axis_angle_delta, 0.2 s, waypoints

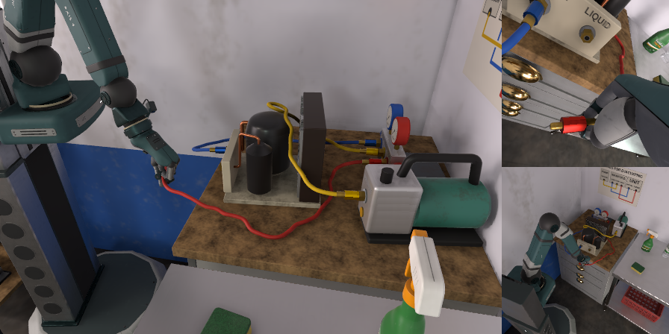R 398 -199 246, -12 9 -99, 83 -54 -15, 0, tips 7 45 121, 18 42 122, 6 46 63. Base. Camera 612 -918 735, 0 85 -53, 100 -1 -2

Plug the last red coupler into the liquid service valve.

position: 0.6 0.6 0.1; rotation: 0.15 -0.62 -0.77 9.8; thumb: 1.2 2.6 -1.3; index: 0.5 -2.3 -1.5; middle: 0.0 0.0 -0.1
base: 0.0 0.0 0.0
